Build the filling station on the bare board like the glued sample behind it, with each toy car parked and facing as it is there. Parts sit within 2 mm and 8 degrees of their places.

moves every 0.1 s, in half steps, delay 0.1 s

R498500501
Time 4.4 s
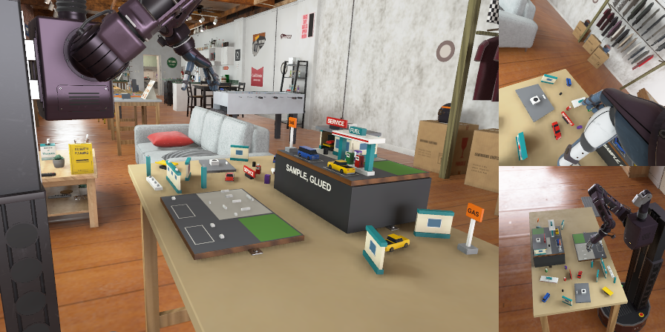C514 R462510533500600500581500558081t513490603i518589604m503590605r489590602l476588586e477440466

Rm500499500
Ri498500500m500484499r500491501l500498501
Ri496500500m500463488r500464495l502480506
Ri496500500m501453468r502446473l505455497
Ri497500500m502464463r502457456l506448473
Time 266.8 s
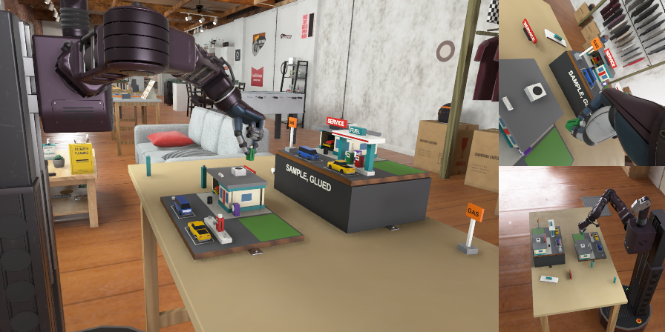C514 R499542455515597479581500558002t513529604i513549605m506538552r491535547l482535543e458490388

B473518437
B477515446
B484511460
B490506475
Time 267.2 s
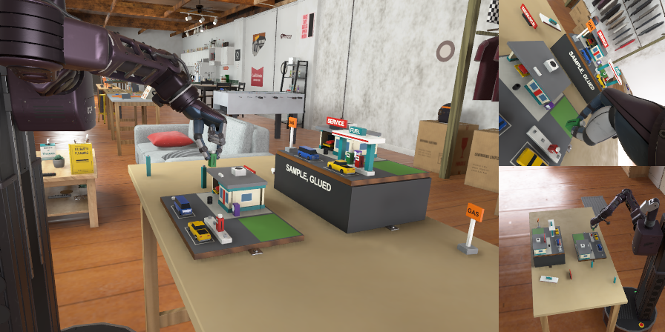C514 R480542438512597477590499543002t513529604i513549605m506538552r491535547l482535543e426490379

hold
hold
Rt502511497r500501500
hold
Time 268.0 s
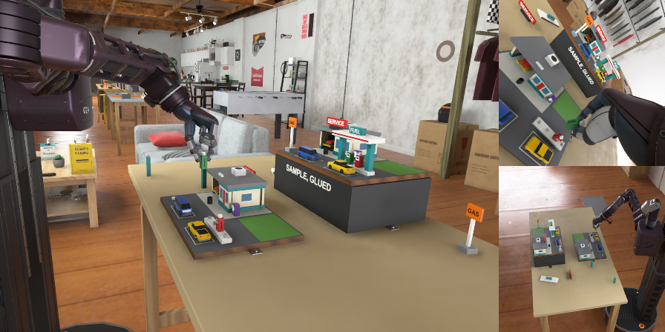C514 R477542435511597476591499540003t513528604i513549605m506538552r491536547l482535543e419490377

R520506491
R535518480e502520499
R533552481e506534499
R521586488e512544500
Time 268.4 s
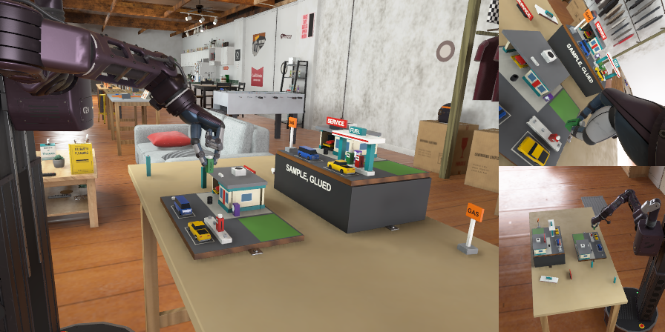C514 R482545432511597476591500540003t513528604i513549605m506538552r491536547l482535543e419491377

R507602496e516538504
R501596502500500500500e519536505
R498570504
R498544504
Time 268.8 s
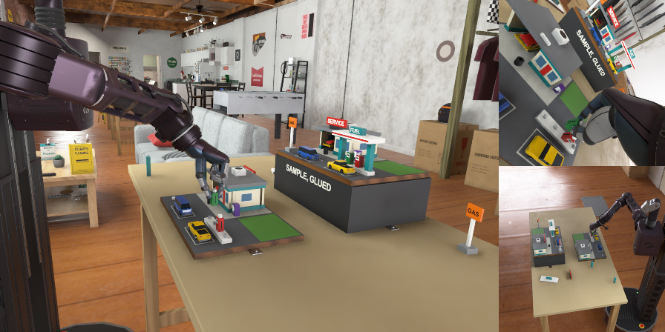C514 R483563431510597476592500540003t513528604i513549605m506538552r491536547l482535543e422498378

R499522503
R498512501
R500508500
hold
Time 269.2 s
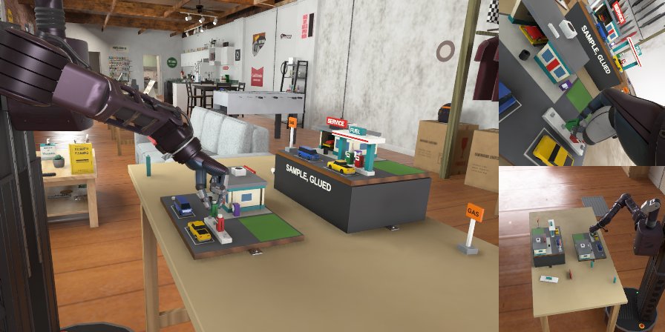C514 R483568431511597476591500540003t513528604i513549605m506538552r491536547l482535543e424500379

R499502503
R499502503
hold
hold
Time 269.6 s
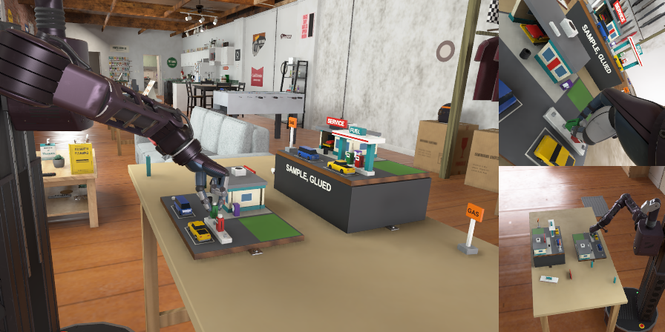C514 R483569431510597476591500540003t513528604i513549605m506538552r491536547l482535543e424500379

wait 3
R498502501501498497500
R498504501501498495500
R500508500501498495500
R500508500
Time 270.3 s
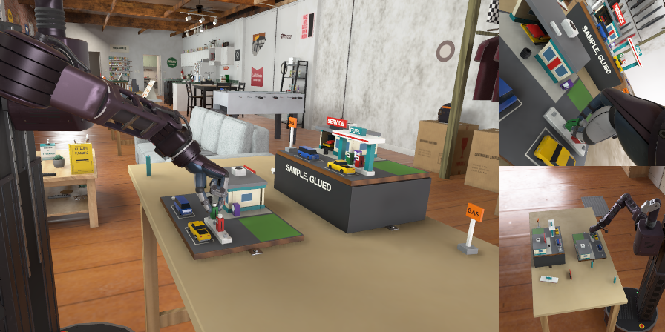C514 R483569431513597477591498541003t513528604i513549605m506538552r491536547l482535543e424501379

R500510500
R499510503
R499512503
R499510503
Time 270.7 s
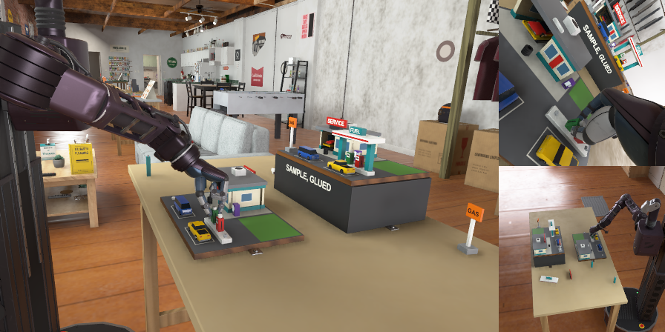C514 R484571431514596477591497542003t513528604i513549605m506538552r491536547l482535543e424502379

R498508501
hold
R498502501
hold
hold
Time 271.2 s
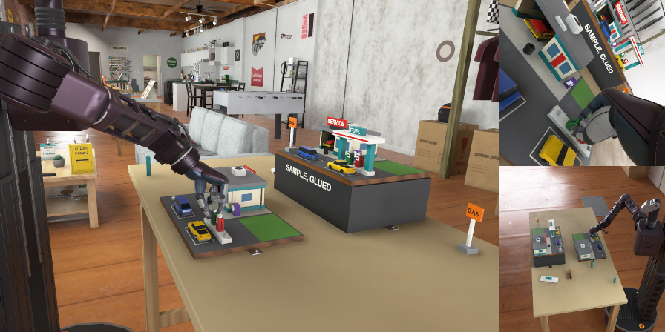C514 R483572431514596477591497542002t513529604i513549605m506538552r491536547l482535543e424502379

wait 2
Rt500506498i501494498
Rt500499500i500499500
Rt500498500i500502500
Rt500496500i499504500
Rt500494500i499507500m500500502r500500501l500500501
Rt500496500m500498504r500499504l500499503
Ri500503500m500499505r500499503l500499502
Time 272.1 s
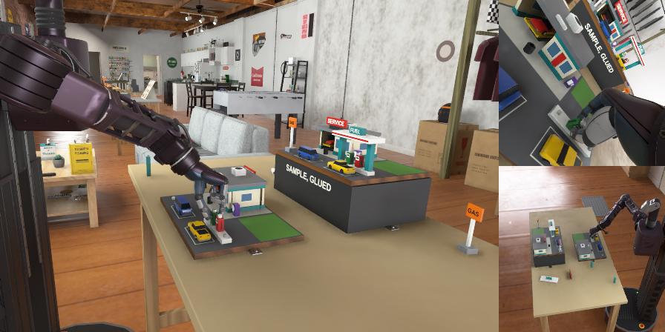C514 R483573431513596477591497541009t513524604i513554606m506538553r491536547l482535543e424502379

Rm500499506r500499505l501498504
R499490503r500499504l500500503
R499474503m500500504r500499504
R499460503r500500502l500500501
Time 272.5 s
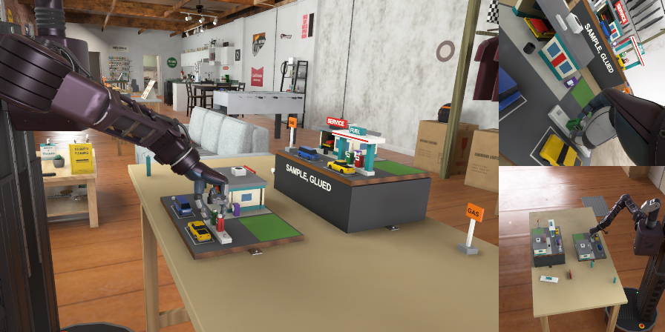C514 R483572431513596477591497541012t513522604i513557606m506536559r492534553l482533547e424502379

R499452503r500500502l501499502
R502448515m500500501r500500501
R504442532
R510442561501500502500
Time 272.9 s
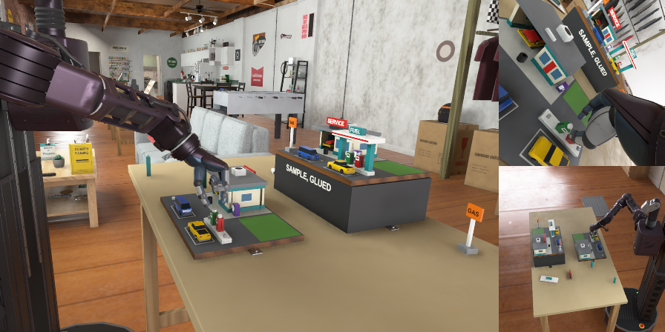C514 R484564432514596477591497541012t513522604i513557606m506536562r492534555l482533550e422500378

R516450588504500502500
R519464611505500504500e592468565
R521478626507500505500e600470583
R521488631507500505500e598476596
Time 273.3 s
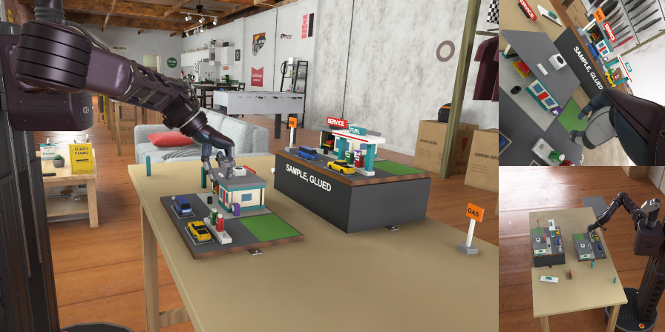C514 R486555446512597479591497541012t513522604i513557606m506536562r492534556l482533550e434496385

R521494631509500504500e587488596
R521496631509500504500e578494601
R520500631509500504500e568498604
R519500630509500504500e558502610
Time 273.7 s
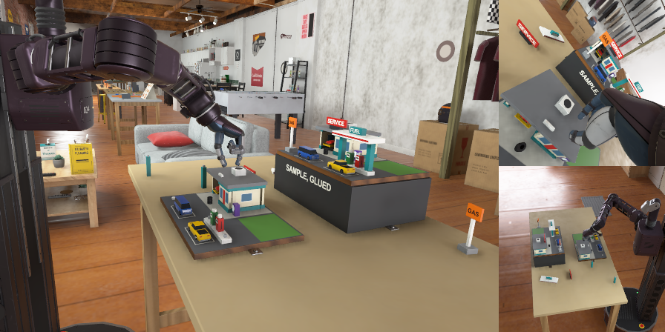C514 R491553471509598485591498541012t513522604i513557606m506536562r492534556l482533550e452492404

R520498629509500504500e547502607
R519498630509500504500
R519498630509500504500
R519500630509500504500
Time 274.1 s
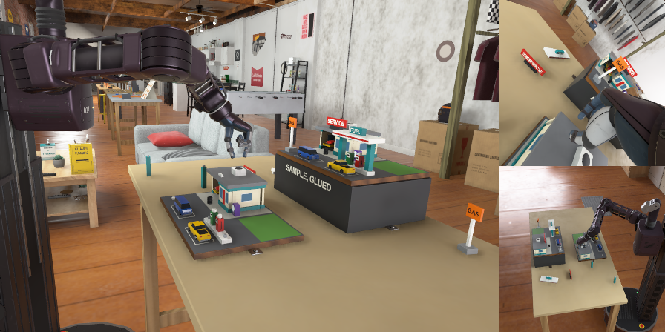C514 R495553496505599490591499541012t513522604i513557606m506536562r492534556l482533550e462492426

R520502629508500502500e514512614
R520506629508500502500
R519512627508500502500
R518524616508500502500
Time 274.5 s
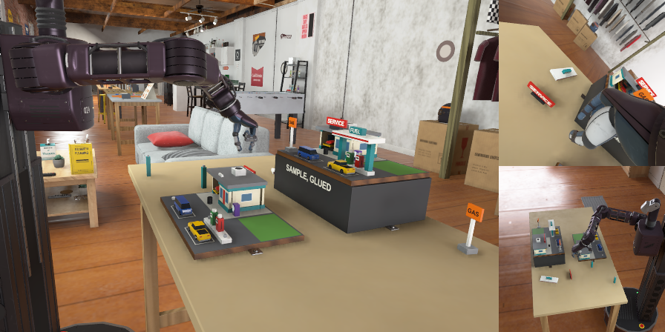C514 R499554521502600495591500541012t513522604i513557606m506536562r492534556l482533550e466495448

R515538599506500503500
R512544569505500501500
R507542540
R504532516
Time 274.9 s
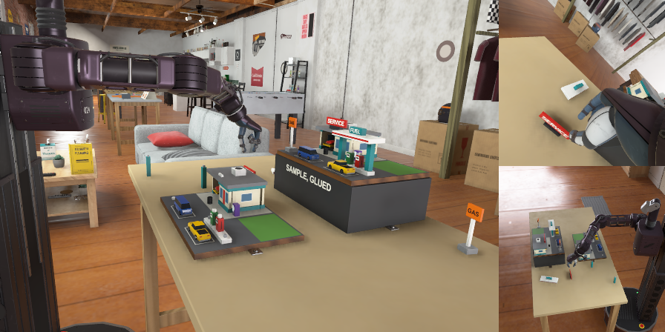C514 R502560541499600499592501540012t513522604i513557606m506536562r492534556l482533550e463503467

R501520506e496524509
R499510503e497520499
hold
hold
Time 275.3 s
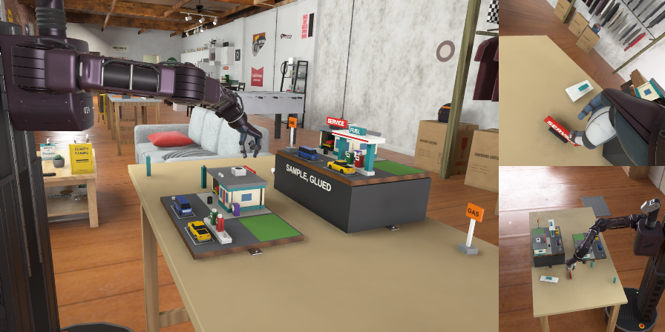C514 R503565544499600500591500540012t513522604i513557606m506536562r492534556l482533550e462508470

hold
R498524501e496528500
R498548501e490554499
R497556499e489564504
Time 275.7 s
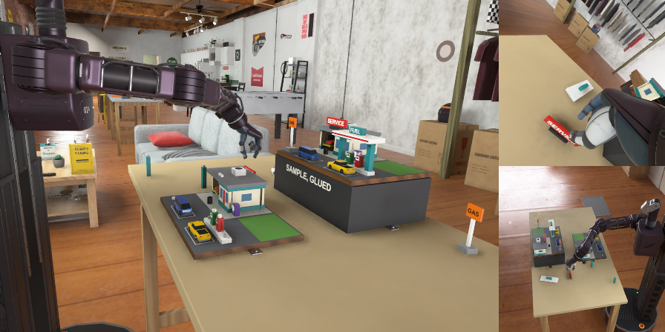C514 R503566543500600500591500540012t513522604i513557606m506536562r492534556l482533550e462509470

R499546498
R497532499
R497522499e494522501
R498512501e494520501
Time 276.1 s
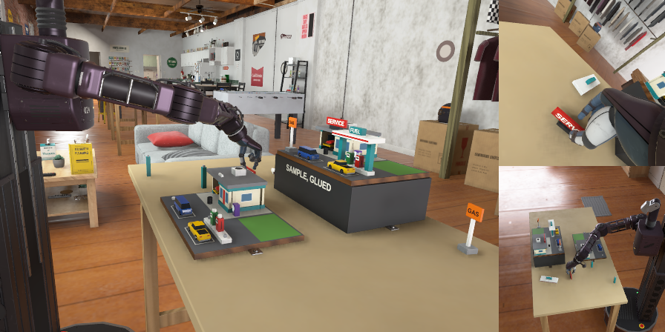C514 R503576543500600500591500540012t513522604i513557606m506536562r492534556l482533550e460519470

Re496518500
R498502501
hold
hold
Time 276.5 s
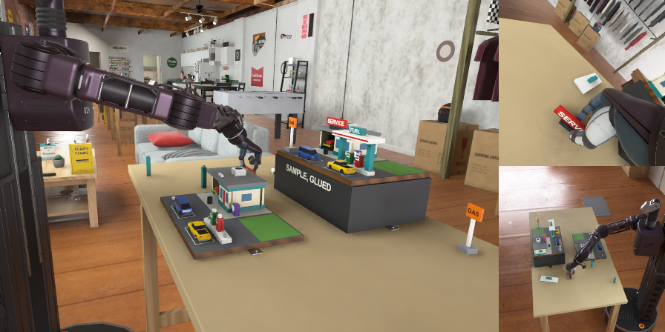C514 R503577543500600500591500540012t513522604i513557606m506536562r492534556l482533550e459522470

hold
Rt500505500i500494500
hold
Ri501494500
Rt500504500i501493500
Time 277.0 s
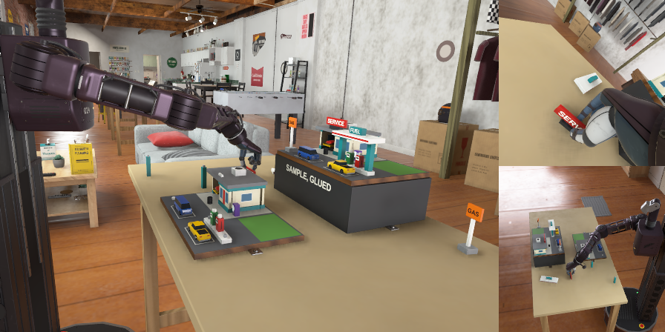C514 R503578543500600500591500540005t513526604i513552606m506536562r492534556l482533550e459522470

Rt500504500i501494500
Rt500504500i501493499
Rt500504500i501494499
Ri500498500
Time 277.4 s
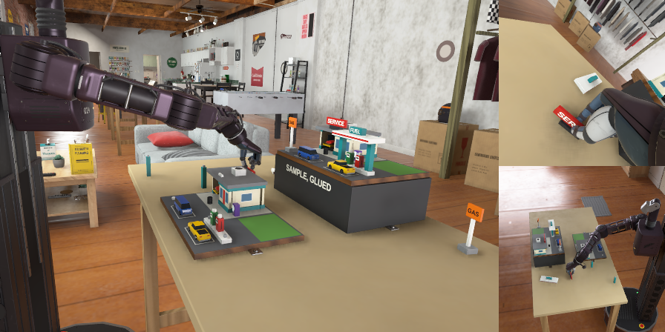C514 R503578543500600500591500540000t513530605i514545606m506536562r492534556l482533550e459522470

Rt500504498i500495498
Rt500508497i501491496m500500498r500500497l500500498
R498490501t501508497m500500497
R498470501t501509497
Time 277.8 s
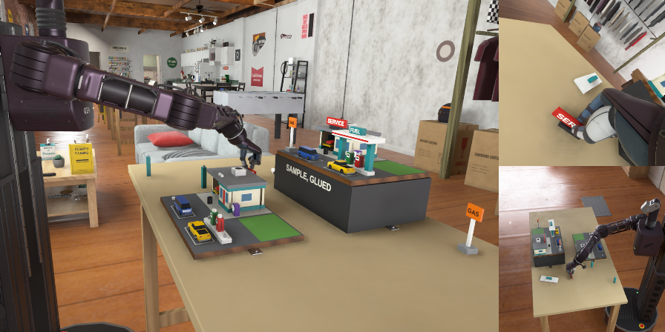C514 R503577543500600500591500540000t512530604i514544605m506536561r492534554l482533549e459522470

R496446498m500500497r500500498l501500498
R495428491m500500497r500500498
R492414477t501508498r500500498l501500498
R488400459m500500497r500500498l500500498e525434447
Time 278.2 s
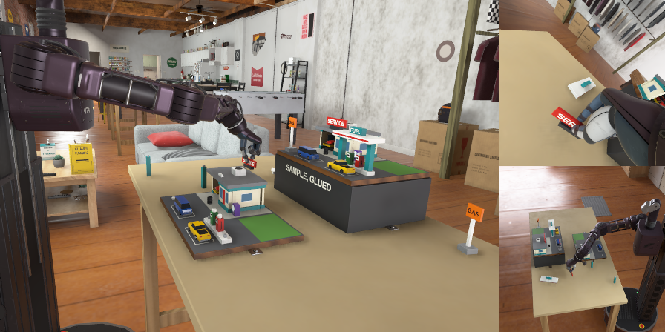C514 R503567542500600500591500540000t512531604i514544605m506537557r492534552l483533547e461518468

R482402432e527408418
R473418405m500500498r500501498l500501498e524398397
R468444383e510418379
R463466371m500501499e498448372
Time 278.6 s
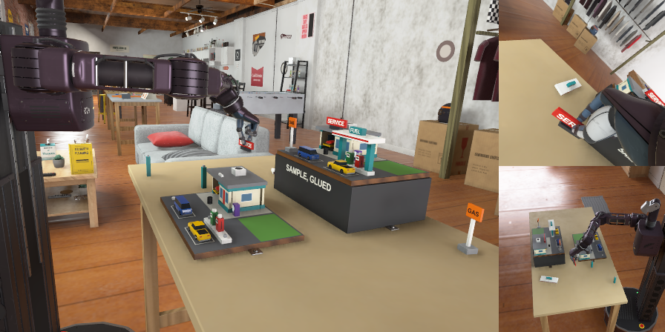C514 R499550528501600501591499540000t512531604i514544605m506537555r492534549l482533544e466503454

R463484367e487476367
R462496365t502508497r500501499l500501499e475488367
R462500365
R461504368
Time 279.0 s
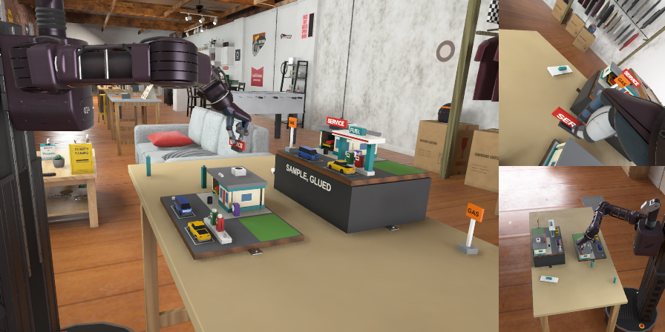C514 R492547503501600501591499540000t513531604i514544605m506538554r492535548l482534543e464496429

R463508374
R467514385
R474518409
R483522445
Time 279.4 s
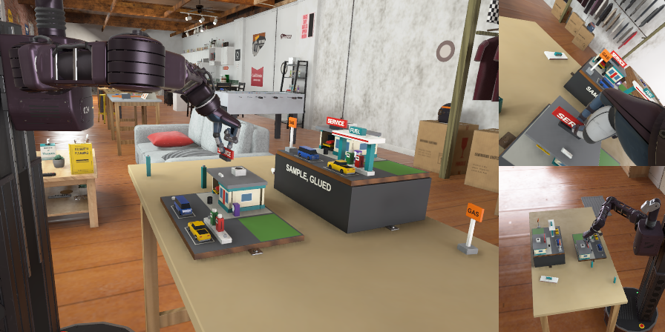C514 R486548479500600501591499540000t513531604i514544605m506538554r492535548l482535543e453497405

R491520473
R497516490
R497510495
R498504497
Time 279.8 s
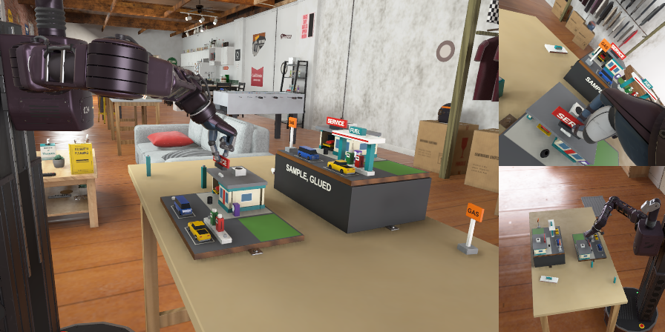C514 R484552473500600500591500541000t513531604i514544605m506538554r492535548l482535543e448500398

R498502497
R497502499
hold
R498500501
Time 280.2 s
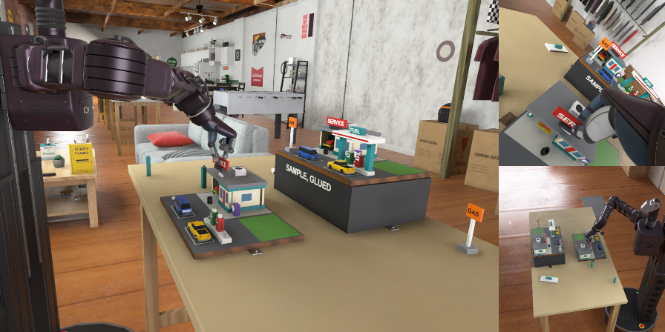C514 R484553473500600500591500540000t513531604i514544605m506538554r492535548l482535543e447500397

R498500501
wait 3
R498502501501504497500e501498497
R498506501505512493500e501500502
R498508501505514493500
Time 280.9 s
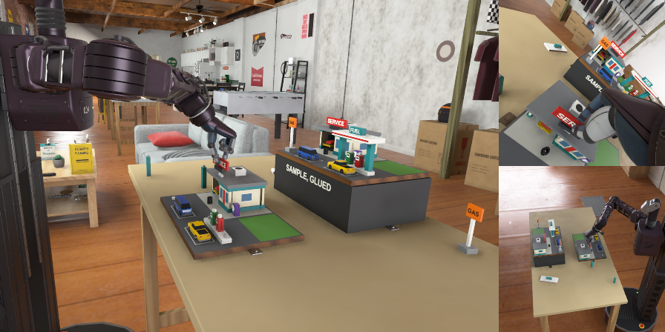C514 R484553472501600501592499539000t513531604i514544605m506538554r492535548l482535543e447500397

R499508503504510495500
R499510503
R499512503
R498512501
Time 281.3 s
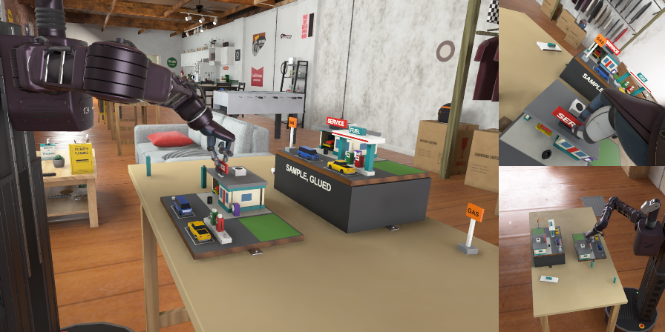C514 R484555473504600503594495533000t513531604i514544605m506538554r492535548l482535543e447501397

R498510501
R498506501
R498504501
hold
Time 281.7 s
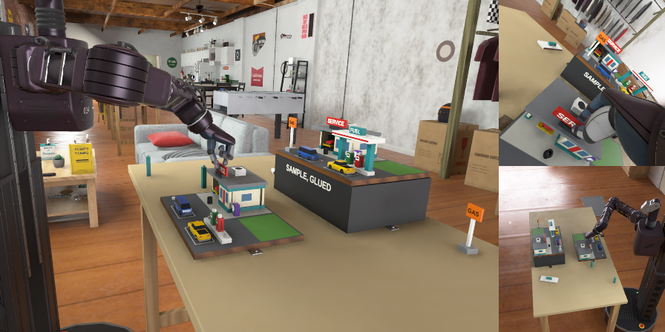C514 R484557472504600503594495534000t513531604i514544605m506538554r492535548l482535543e447502397

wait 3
Rt501504499i501496499
Rt500501500i500500501
Rt500498500i500502500
Rt500496500i499504499
Rt500489500i499512499m500500502r500500502l500500501
Rt500488500i499514499m500499504l500499503
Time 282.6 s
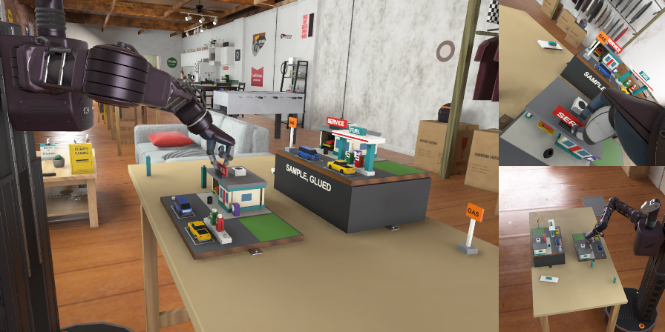C514 R484557472504600503594495533001t513528604i514547605m506538554r492535548l482535543e447503397

Rt500493500i499510500m500500504r500499505
Rm499501503r500500503l500499504
Rm499500505r499500503l500499503
Rm500500502l500499503
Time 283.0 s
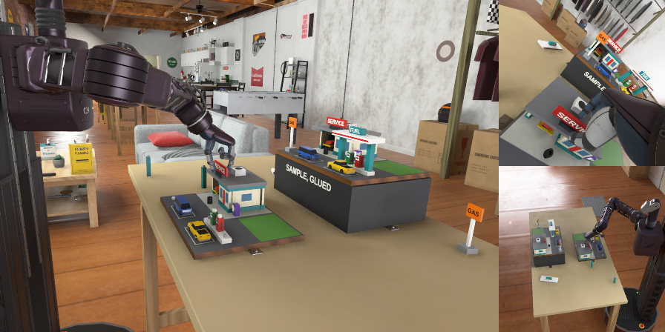C514 R484557472504600503594495533016t513519604i512559605m505538558r492535552l482533547e447503397

R499490503m500500502r500500502
R499476503m500500502
R497464506m500500502l501500501
R493462511r500499501
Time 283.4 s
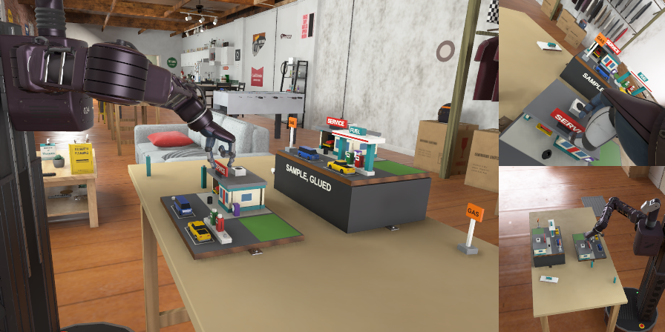C514 R484554472504600503594495533016t513519604i512560605m505537561r492535554l482533549e447502397

R486468529498498501500
R479476549498496501500
R471486574498492501500e542468561
R462492591499488503500e548444583
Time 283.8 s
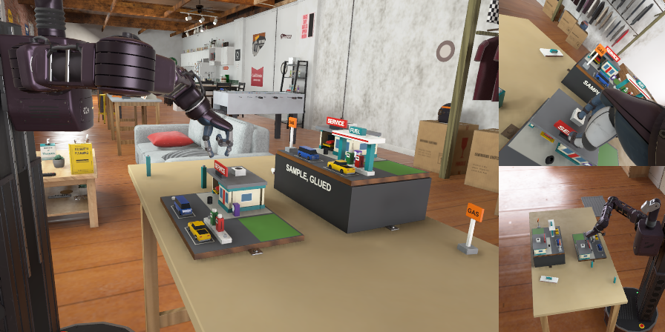C514 R482549479503600502594496535016t513519604i512560605m505537562r492534555l482533550e450499401

R455498604498486504500e550434600
R453502607498486504500e544442613
R455512604497486502500e537460610
R460522592497486502500e529484599
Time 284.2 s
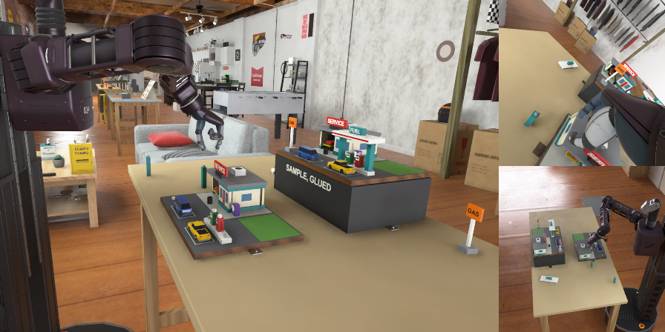C514 R474549498501600501590498543016t513520604i512560605m505537562r492534555l482533550e460488419

R470530568498488501500
R482532540
R490530519501498502500
R496520509
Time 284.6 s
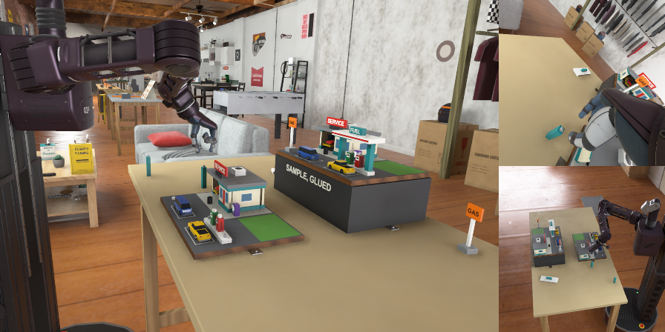C514 R469554510501600500587500549016t513520604i512560605m505537562r492534555l482533550e464488435

R496510505500498500500
hold
hold
hold
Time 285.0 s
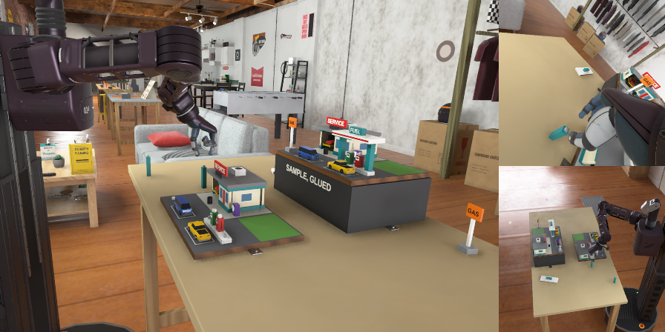C514 R469557510500600500587500550016t513520604i512560605m505537562r492534555l482533550e465490436

R498524501500502500500
R498548504500504500500
R498558504
R499548503e502532512
R498534501
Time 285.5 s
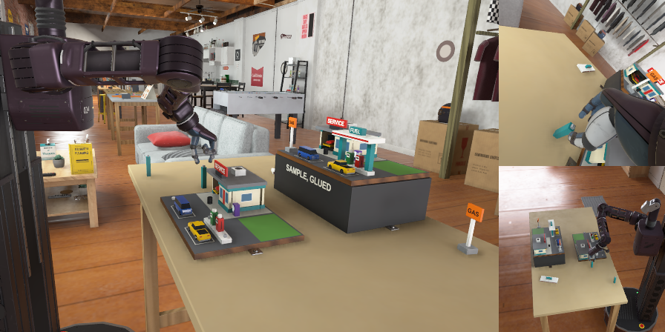C514 R469563511500600500588500548016t513520604i512560605m505537562r492534555l482533550e465496438

R498522501
R497512502
R498506501
R498502501
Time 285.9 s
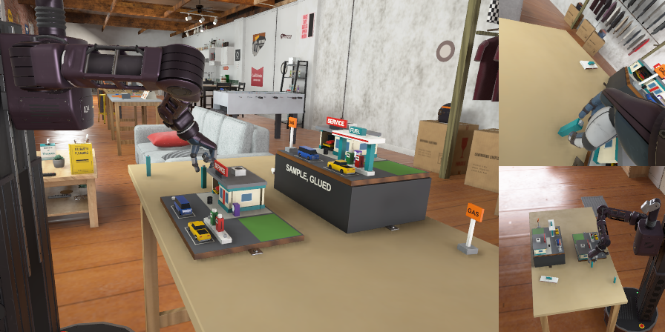C514 R468569511500600500588500548016t513520604i512560605m505537562r492534555l482533550e465499438

hold
hold
Rt500504500i500496500
hold
Ri500496500
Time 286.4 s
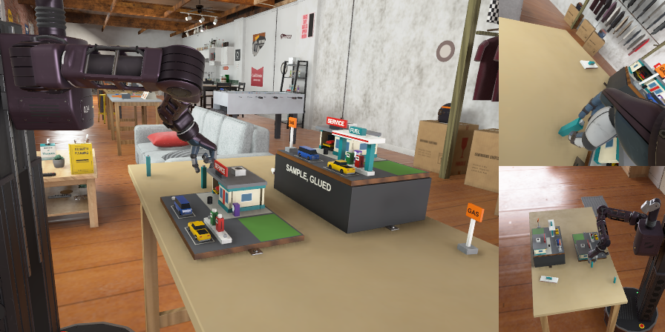C514 R469569511500600500588500548014t513521604i512558605m505537562r492534555l482533550e465500438

Rt499503500i500496500
Rt499503500i500496500
Rt500503500i501496500
Rt500503500i500496500
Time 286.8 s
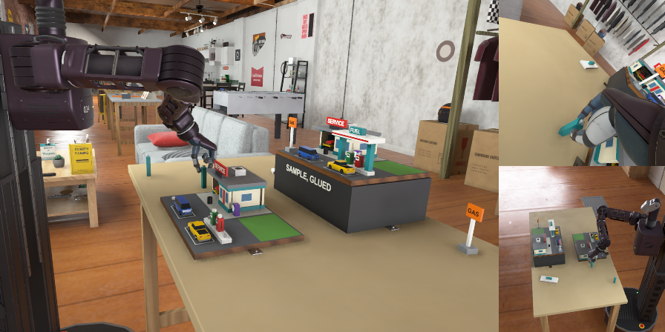C514 R469569511500600500588500548007t512525604i513553605m505537562r492534555l482533550e465500438

Rt500503500i500496500
Rt500503500i500496500
Rt501500500i500499500
Rt501504499i501495498m500499499r500500499l500500499
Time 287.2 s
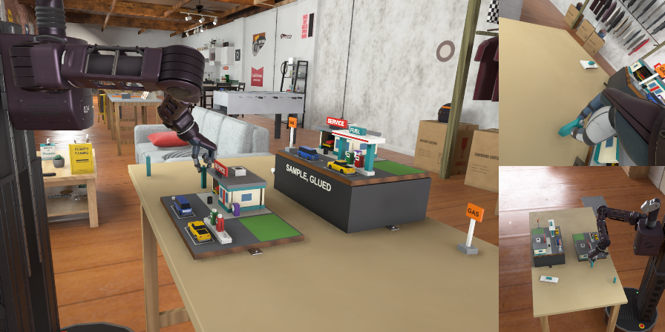C514 R469569511500600500588500548004t512527604i513550606m505537562r492534555l482533550e465500438

Rt501509497i502491496m500500497r500500497l500500498
Rt501512496i502489496
Ri502491497m500500497l501500498
R498490501i501490497m500500497r500500498l501500498
